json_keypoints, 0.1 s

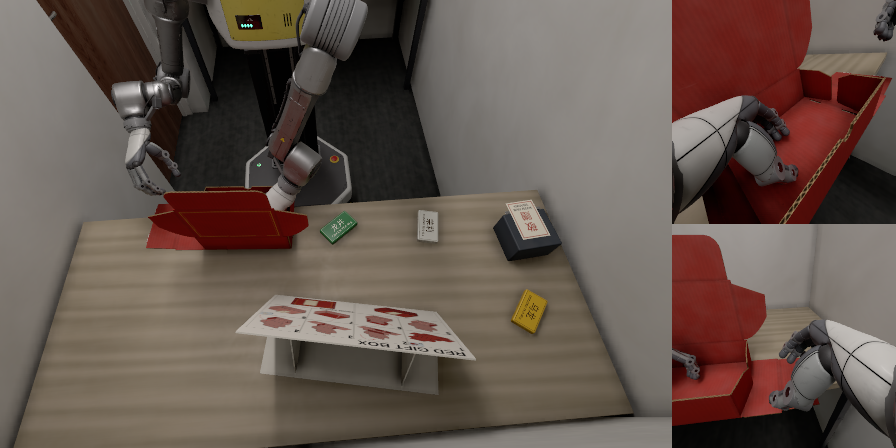R 478 -306 120, 36 48 -80, 88 -45 13, 56, tips 13 15 134, 25 87 135, 6 87 135, -11 87 131. L 566 -69 23, -13 -35 -93, -84 54 -8, 49, tips 13 -18 134, 25 -83 135, 6 -84 135, -11 -85 132. Base. Camera 1085 110 899, -48 4 -88, 9 100 -1
{"right": {"points": [434.6, -364.1, 215.9, 444.9, -288.8, 115.5, 512.0, -323.3, 125.3], "thumb": [12.7, 14.8, 134.1], "index": [24.8, 87.1, 135.2], "middle": [6.3, 87.1, 135.3], "ring": [-11.3, 87.5, 131.2]}, "left": {"points": [582.0, -26.7, 133.6, 536.9, -50.4, 19.6, 594.8, -87.9, 25.5], "thumb": [13.3, -18.1, 133.8], "index": [24.8, -83.3, 135.4], "middle": [6.5, -83.8, 135.4], "ring": [-11.1, -84.5, 131.5]}, "base": [0.0, 0.0, 0.000]}

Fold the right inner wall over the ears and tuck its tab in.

{"right": {"points": [401.7, -378.6, 197.0, 436.0, -306.7, 98.6, 499.4, -350.8, 121.6], "thumb": [12.5, 12.4, 134.0], "index": [24.7, 89.0, 135.2], "middle": [6.2, 89.3, 135.3], "ring": [-11.2, 89.7, 131.2]}, "left": {"points": [580.6, -25.5, 120.0, 535.6, -50.4, 6.1, 593.8, -88.3, 12.8], "thumb": [13.2, -17.1, 134.2], "index": [24.8, -83.1, 135.4], "middle": [6.5, -84.5, 135.7], "ring": [-12.2, -83.6, 132.0]}, "base": [-0.1, 0.0, 0.000]}
